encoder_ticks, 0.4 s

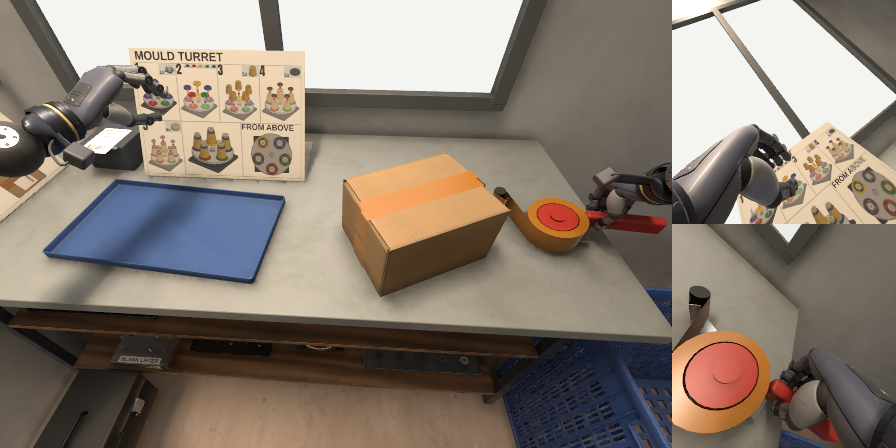R joints 45 57 -29 79 48 -68 13, 627 -506 831, 1 -11 -99, 99 -14 3, 16, tips 15 30 124, 21 61 126, 4 61 125, -12 59 120, -29 57 109. L joints 53 73 -48 94 130 -8 -49, 664 364 1032, 75 -32 -57, -53 23 -82, 26, tips 15 -26 124, 21 -67 126, 4 -67 126, -13 -67 122, -28 -70 109. Torso joints 578. Base. Head 4 46. Camera 131 5 1291, 70 4 -72, 6 -100 0
2557,2695,1718,2941,2597,1278,2196,16,15,30,124,21,61,126,4,61,125,-12,59,120,-29,57,109,2655,2877,1501,3123,3524,1959,1491,26,15,-26,124,21,-67,126,4,-67,126,-13,-67,122,-28,-70,109,578,0,0,2048,2088,2569

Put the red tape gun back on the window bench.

2494,2713,1737,3054,2462,1167,2520,1,15,60,112,21,45,120,5,54,123,-12,55,118,-29,56,109,2652,2877,1504,3122,3526,1957,1490,26,15,-26,125,21,-67,126,4,-67,126,-13,-67,122,-28,-70,109,578,0,0,2048,2088,2569
